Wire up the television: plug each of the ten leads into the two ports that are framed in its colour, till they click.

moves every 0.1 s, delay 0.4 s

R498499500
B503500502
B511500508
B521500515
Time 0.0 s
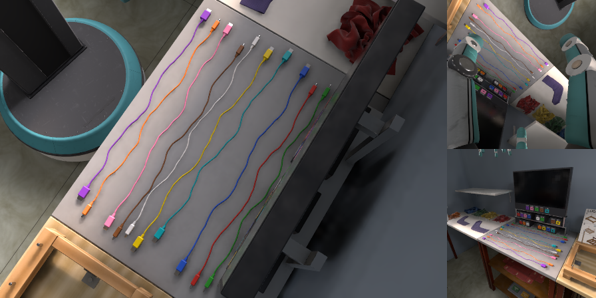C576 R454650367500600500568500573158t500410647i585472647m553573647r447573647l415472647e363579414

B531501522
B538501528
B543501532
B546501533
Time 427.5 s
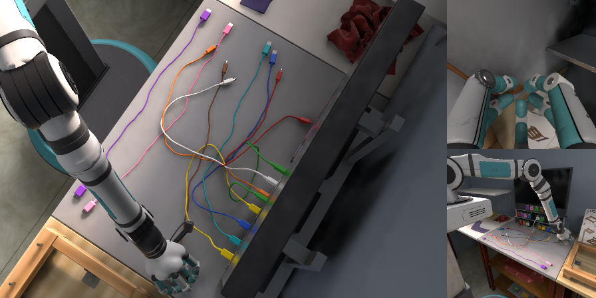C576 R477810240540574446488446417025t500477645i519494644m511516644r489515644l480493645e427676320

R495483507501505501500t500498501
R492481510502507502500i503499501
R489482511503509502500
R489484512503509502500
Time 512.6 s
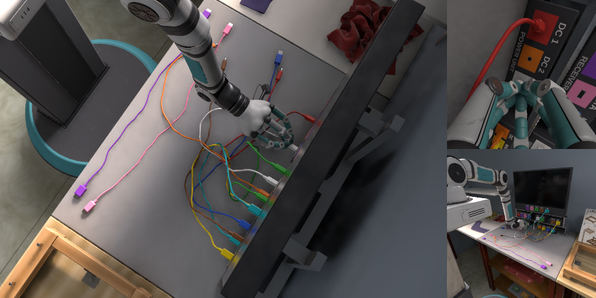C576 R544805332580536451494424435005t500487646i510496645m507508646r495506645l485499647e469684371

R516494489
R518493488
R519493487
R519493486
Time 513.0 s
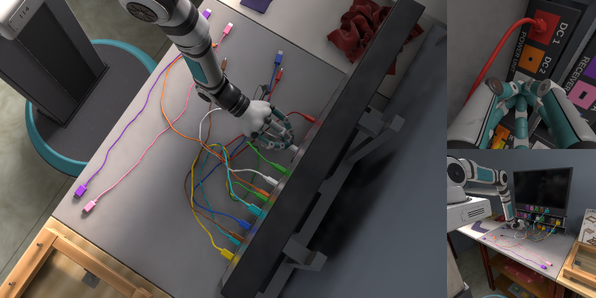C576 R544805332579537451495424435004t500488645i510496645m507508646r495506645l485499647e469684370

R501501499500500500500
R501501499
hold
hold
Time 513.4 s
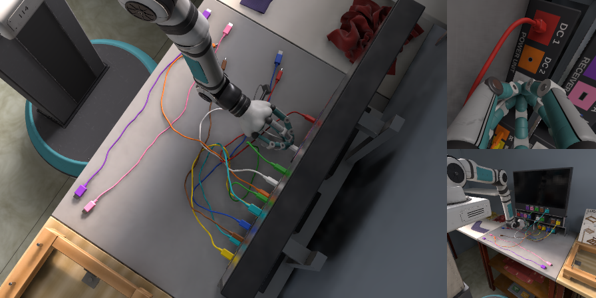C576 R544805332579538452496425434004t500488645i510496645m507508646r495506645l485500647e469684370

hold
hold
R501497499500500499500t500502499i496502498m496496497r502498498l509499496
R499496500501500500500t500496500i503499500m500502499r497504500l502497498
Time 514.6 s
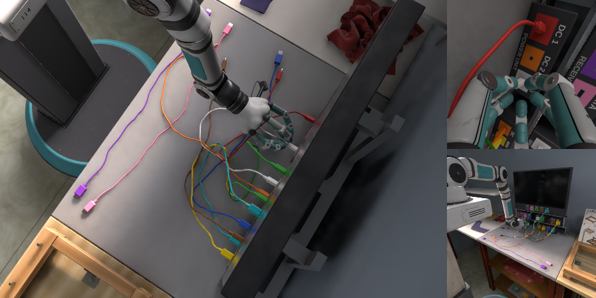C576 R540803334576545454501428431032t500475646i522493646m514519647r486519646l477493646e469673371

R494443502502499503500
R494446503502498503500
R491461507503493505500
R487478511503488506500t500499500i502500500m501501500r500501500l499499500
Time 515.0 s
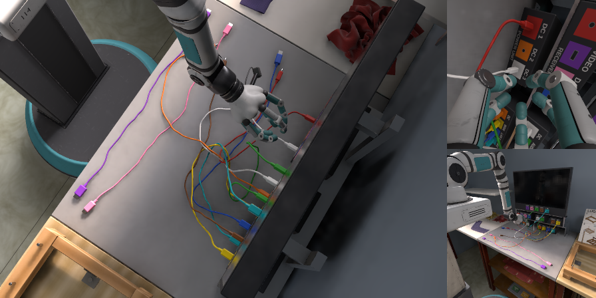C576 R535787338571556457509433426035t500475646i523492646m515520647r485521646l476492647e466650372

R485492512502485505500
R487501512502482504500m501501500
R488504512502481504500l499500500
R489504512501481503500
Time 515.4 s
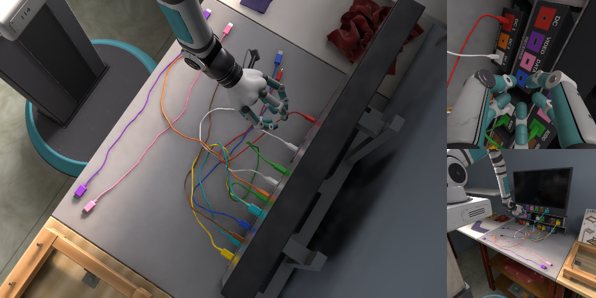C576 R531768341570562465519436425035t500474646i524492646m515520647r485521646l476492647e457631373

R489505512501481502500
R489506512501480502500
R489507511500480502500
R489509512500481502500
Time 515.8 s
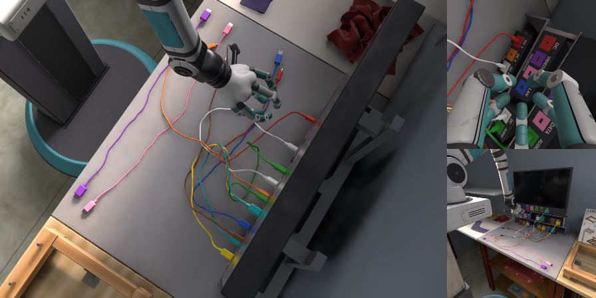C576 R526769347572568485542440432037t500474646i525492646m515521647r485521646l475492647e453629367

R489512512500481502500
R489514512500481503500
R489514512500481503500
R489514513500480502500
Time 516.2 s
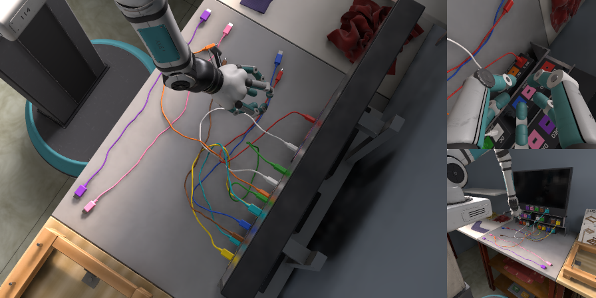C576 R522772352571570506562442447037t500474646i525492646m516521647r485521646l475492647e452631362

R489513513499480502500
R489512512499481502500
R489512513499481502500
R489511513499481502500
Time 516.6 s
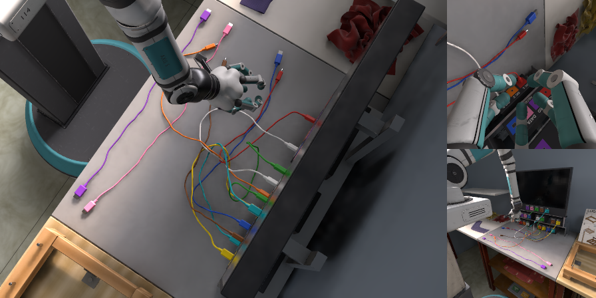C576 R517778358564573525576444467037t500474646i525492646m516521647r485521646l475492647e452636357

R489510513499481502500
R489509513498481502500
R489508513498481502500
R489506513498481502500
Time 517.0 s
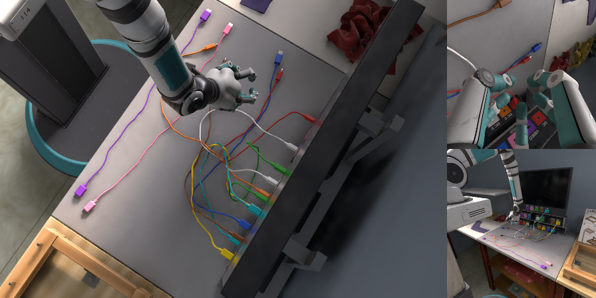C576 R513784365552575541584447492037t500474646i525492646m516521647r485521646l475492647e454640355

R488507512498481501500
R488507512498481501500
R489509512498482501500
R491511511498485501500
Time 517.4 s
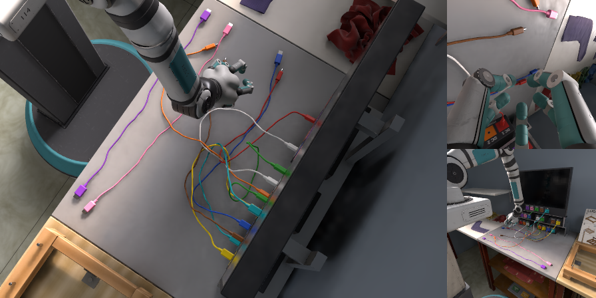C576 R508788370536578551584449517037t500474646i525492646m516521647r485521646l475492647e456644356

R492515508499489501500
R495516504499492500500
R496510502
R498502501500499500500
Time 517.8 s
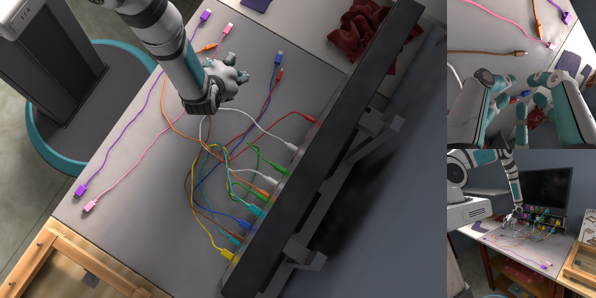C576 R503793376520580557577451541037t500474646i525492646m516521647r485521646l475492647e459648358

hold
hold
R499508507
R498516515501500499500
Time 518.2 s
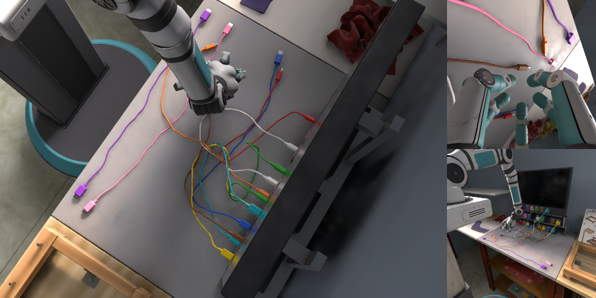C576 R501798378514581557573452549037t500474646i525492646m516521647r485521646l475492647e461652358

R498518518502500499500
R499515516
R499513514501500499500
R499510512
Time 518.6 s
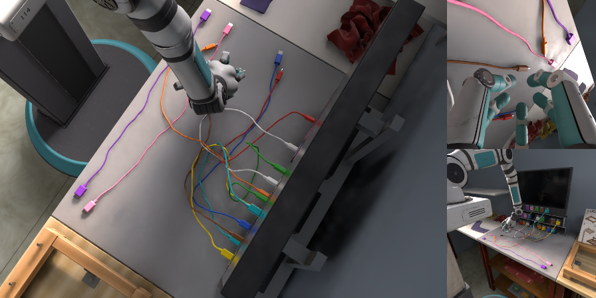C576 R501801380514580558573452549037t500474646i525492646m516521647r485521646l475492647e462655360

R499507511
R500505511t500501500i499500500m499498500r501499500l502501500
R500504506t500504500i496501500m497496500r503496500l505502500
R500503502t500504500m497496500
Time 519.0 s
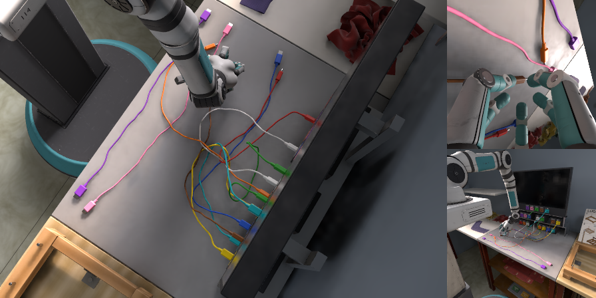C576 R501807387515579559572451548037t500474646i525492646m516521647r485521646l475492647e465661362

R499503500t500504500i495501500m496495500r503496500l505501500
Rt500504500i495501500m496495500r503496500l505501500
R499501499t500499501i495501500m496495500r503496500l501500500
R499500500i495502500m496495499r503496500
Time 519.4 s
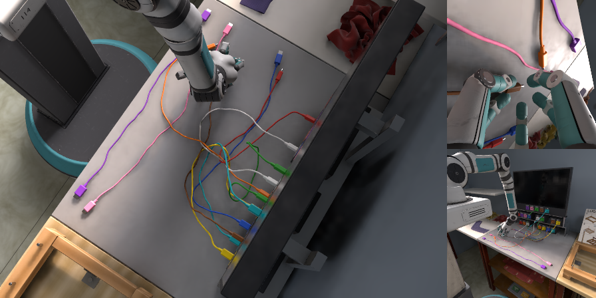C576 R501810391515579559572450548032t500476646i523493647m514519647r486519647l477493647e466663364

Ri495502500m496495499r503495500
Ri495502500m497495500r503495500
Ri495502500m498497500r503495500
Rt500499500m500499499r502498499l502499499
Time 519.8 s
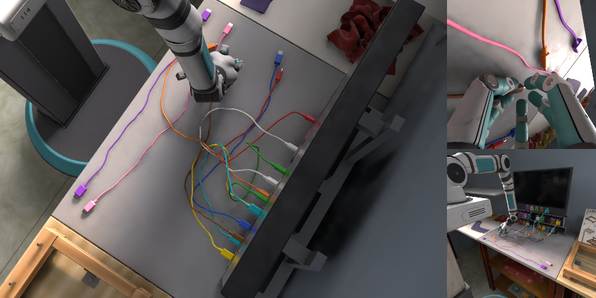C576 R501811390515579559572450548021t500480646i518494647m510513647r490515647l480495647e466663364

Rt500504498i495502496m496495496r504495496l508501496
Rt500508497i490503493m493491493r507491493l513503494
Rt500509496i489504492m493490492r507491492l513503493
Rt500504499i496503497m497496497r504497497l507499497
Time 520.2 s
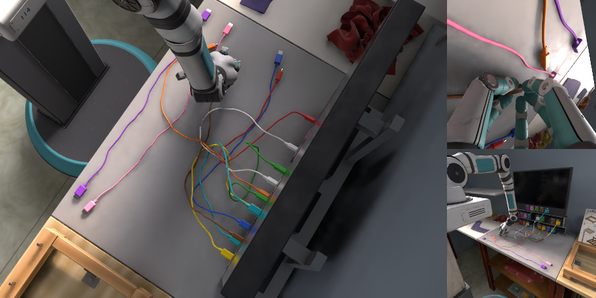C576 R501811391515579559572450548014t500479646i513496647m507509647r492510647l479495647e466663364

Rt500503498i496504497m496496497r505496497l508498497
Rt500504498i495505497m496495497r506496497l509498497
R499497499t500506497i493505496m494493495r507494495l511499495
R498489497501502500500t500511494i487507491m491488490r511489490l518501490
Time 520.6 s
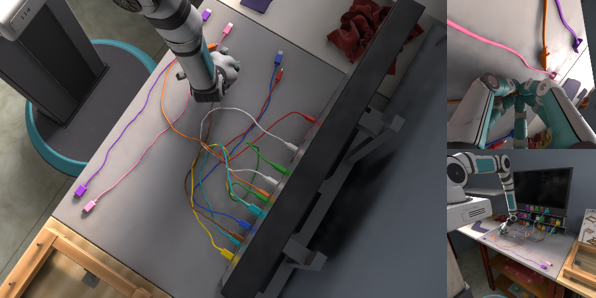C576 R501811391515579559572450548007t500482645i508494644m505506644r493506644l483498645e466663364

R498480495501505500500t500512494i486508490m490487489r511488489l519501489
R497470491502508499500i486508490m490487489r512487489
R497463487503512499500m490487489l519501489
R496460484503515499500t500511494i487508490
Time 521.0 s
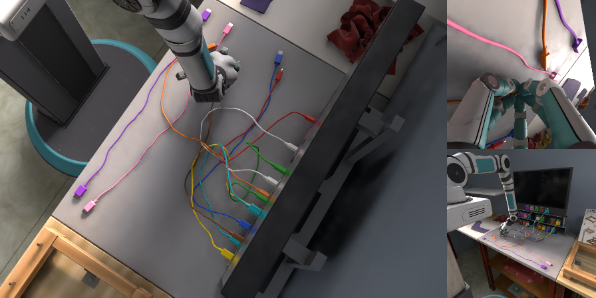C576 R501810390515579559572450548007t500482645i508494644m505506644r493506645l483498645e466662364

R496460482503517499500
R496463482504518498500
R496466481504519498500
R495469481503519498500
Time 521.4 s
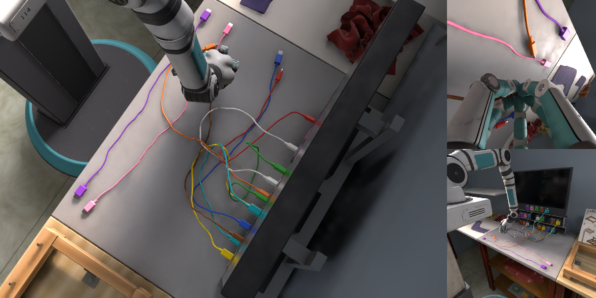C576 R501797386524577559578448535005t500483645i506494643m504504644r494505644l484499645e460648360

R495471481503519497500
R496473481503519497500
R496474480503519497500
R496474479503519497500
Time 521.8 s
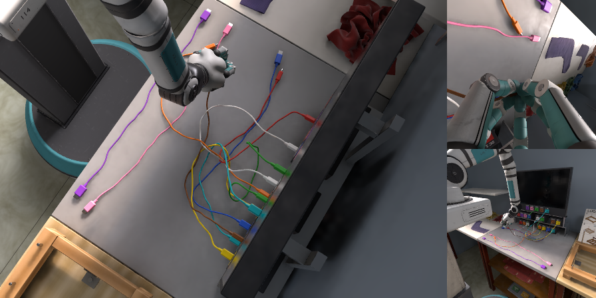C576 R500781378542573553583445510005t500483645i506494643m504504644r494504644l484499645e452635357

R497474478502518497500
R497475476502518497500
R497475475502519496500t500513493i486509489m489486488r512487488l521500488
R498475474501519496500t500515491i483510486m487484485r514485485l523501486
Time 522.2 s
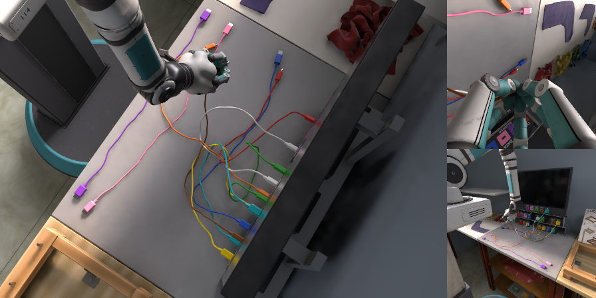C576 R499770369559569542580442483005t500483645i506494643m504504644r494504644l484499645e444625355

R499475474501519496500t500517490i481511484m486482483r515483483l526502484
R499476472501519496500t500518489i480511483m485481482r516482482l527502483
R499477471501519496500t500512493i487509490m489487489r512488489l520499489
R499477471500519496500m490488489r511489489l519499489
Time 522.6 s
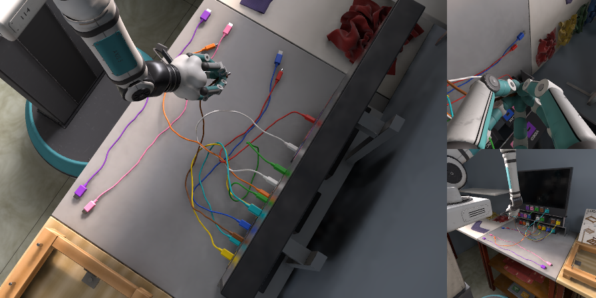C576 R499759358572565525569439460004t500483645i506494643m504504644r494504644l484499645e436617356

R499477470500519497500
R500477470500519497500t500513493i486509489m489487488r512487488l521499488
R501478469499519496500t500512493i487509490m489488489r511489489l519499489
R502480468499520496500t500514492i485510488m488485487r513486487l522500487
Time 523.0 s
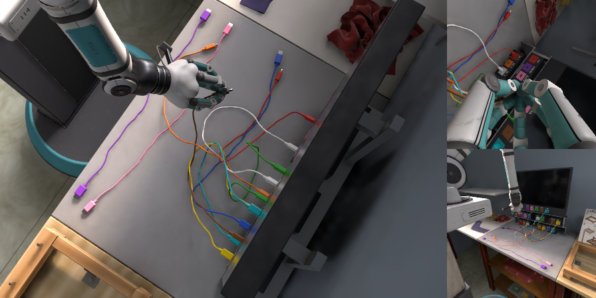C576 R499749345580560504551437442004t500483645i505493643m504504644r494504644l484499645e430611358

R503481467499520496500t500513492i486509489m489487488r512487488l521499488
R505484466498519496500t500515491i484510487m487484486r513485486l523500486
R508489465498519497500t500517489i481511484m486482482r515483483l526500483
R513499463498518497500t500518489i480511483m485482481r516482482l527501482
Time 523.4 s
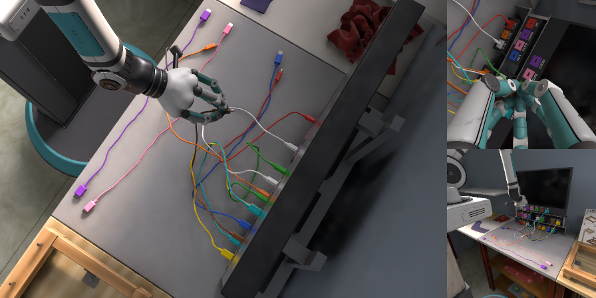C576 R500739330581556481529434431004t500483645i505493643m505504644r494504644l484499645e426606363

R517509463498516497500m485482482
R516520470498512498500
R513527479499507499500
R509530488499503499500
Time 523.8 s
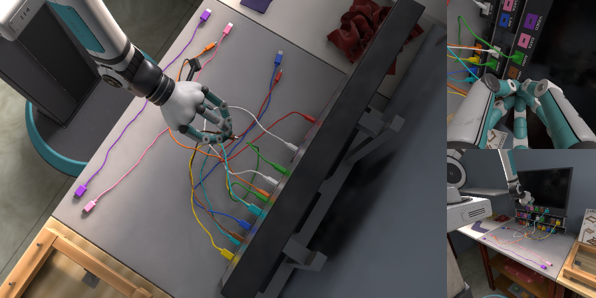C576 R503733315574551457505432427004t500483645i505493643m504504644r494504644l484499645e429607364

R506529494
R507528496500500500500t500516491i483511486m487484485r514485485l524499485
R508526496t500512493i488509490m489488489r511489489l520498489
R509522495
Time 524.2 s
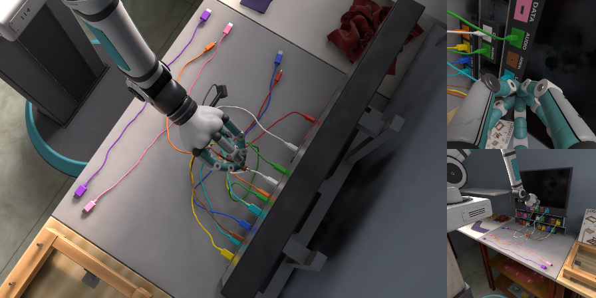C576 R510743302569549446493431428004t500483645i505493643m504503643r494504644l484499645e439619358

R508516495
R504508497l520498489
hold
hold
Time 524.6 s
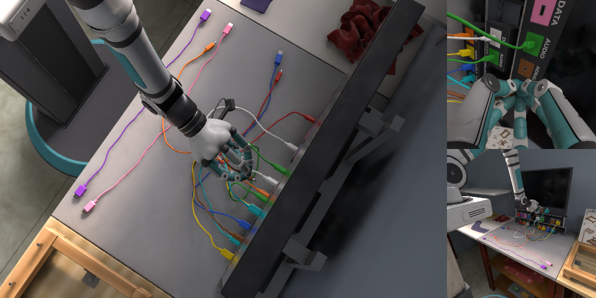C576 R514755300568549446492431428004t500483645i505493643m505504644r494504644l484499645e445629354

hold
R501499499502500502500
R503498497503500505500
R505497496504500506500
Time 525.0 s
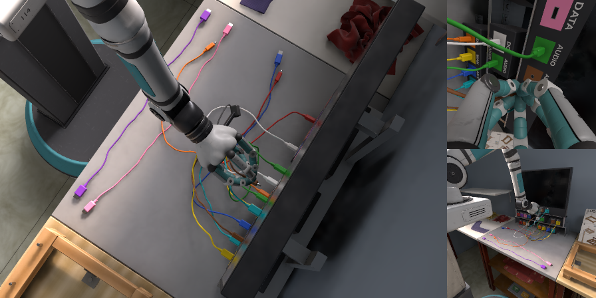C576 R516758299568548446492431428004t500483645i505493643m505504644r494504644l484499645e447631353

R506496496505500507500
R506496496505499507500
R505497496504499506500
R505497496503500505500
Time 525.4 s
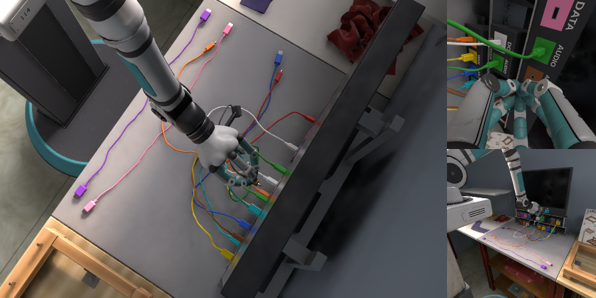C576 R517758299566553447496432426004t500483645i505493643m505504644r494504644l484499645e446629354

R505497496503500504500l520497489
R505498496503500504500
R505498496
R505498496501500501500
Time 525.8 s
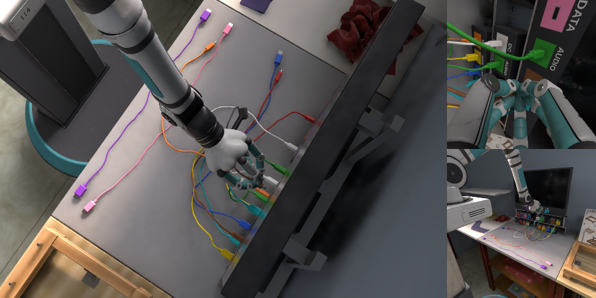C576 R520758297561563451502437422004t500483645i505493643m505504644r494504644l484499645e445627355

R504499497
R503499497
R503499498
hold
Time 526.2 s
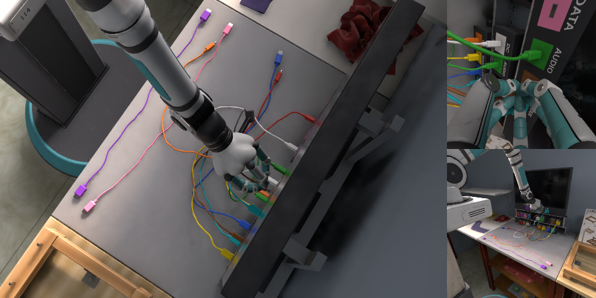C576 R523757295558567453505440420004t500483645i505493643m505504644r494504644l484498645e445627355

Rt500515491i485510488m487485486r513487487l523497486
R500499498t500517490i483511486m486483484r514485484l526498484
Rt500519489i481512484m485482482r516483482l528499482
Rl527504482
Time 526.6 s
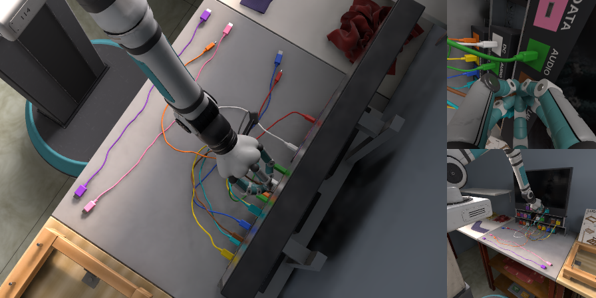C576 R524757295558567454505440420004t500482645i505493643m505504644r494504644l484498645e445628355

hold
R501498498
hold
hold
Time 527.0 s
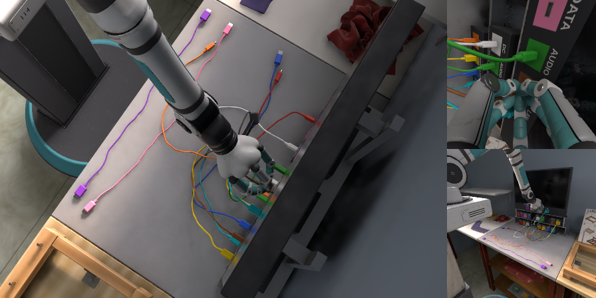C576 R524757295558567454506440420004t500483645i505493643m505503644r494504644l484498645e445628355

R501500498
hold
R501500497
R500499497
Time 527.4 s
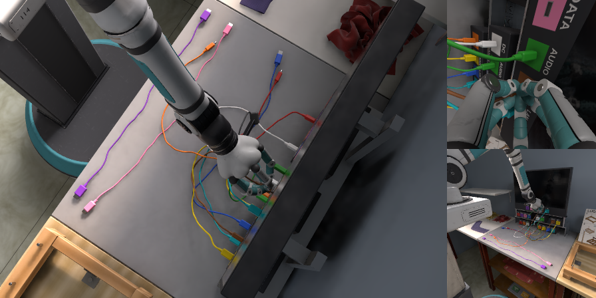C576 R524757295557568454506440420004t500483645i505493643m505503644r495504644l485499645e445628355

hold
R501498498
hold
R501499498
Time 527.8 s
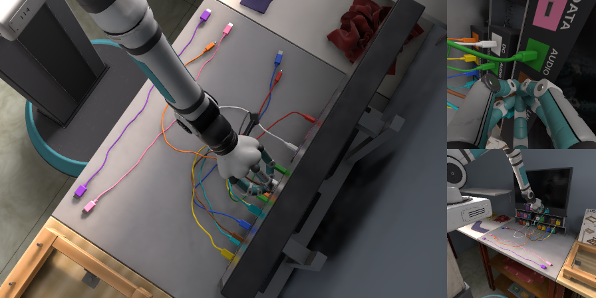C576 R524757294557568454506440420004t500483645i505493643m505503644r495504644l485499645e445628354

hold
hold
hold
R501498497
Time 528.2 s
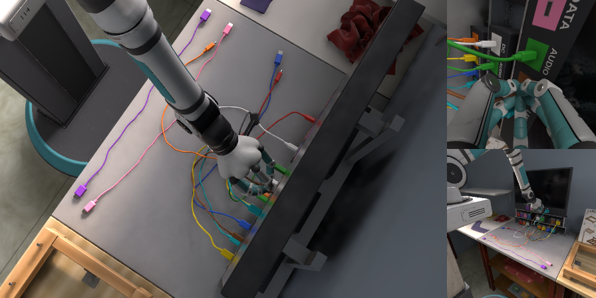C576 R524757294557568454506440420004t500483645i505493643m505503644r495504644l485499645e445628354

hold
R502499498
R502501499
R502501497
R501501496
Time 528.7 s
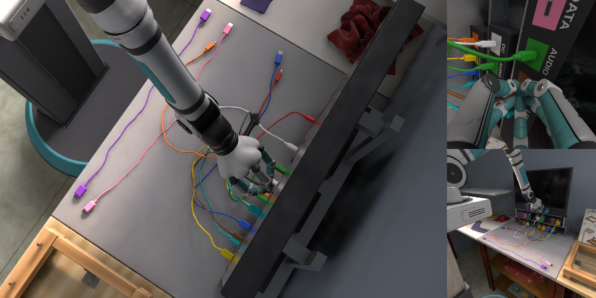C576 R524757294557568454506440420004t500483645i505493643m505503644r495504644l485499645e445628354

R500499496
R500498496
R501498497
R502498498
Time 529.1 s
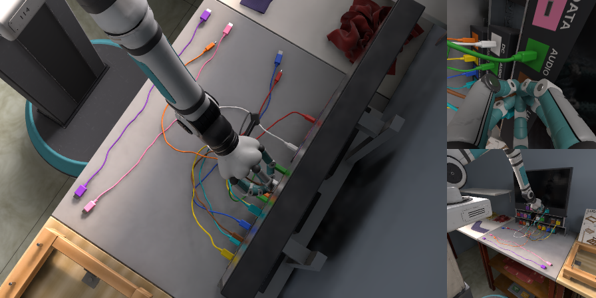C576 R525757294557568454506440420004t500483646i505493643m505503644r495504644l485500645e445628354

R502499498
R501500498
hold
hold
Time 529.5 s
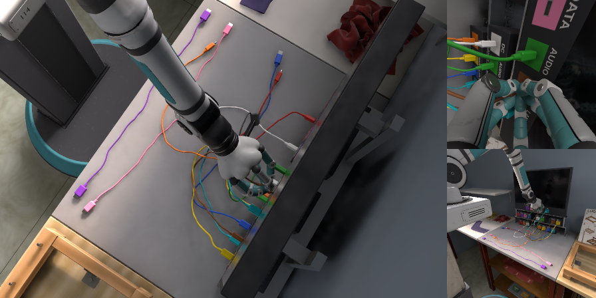C576 R525757294557568454506441420004t500483646i505493643m505503644r495504643l485500645e445628354

R501499497i480510483l526504482
R501498497t500515491i485508488m488487486r512487487l521503486
R501497497t500504496i501503497m498501496r502501496l507499495
R501496497t500493500i516498503m508515502r492514502l493494501
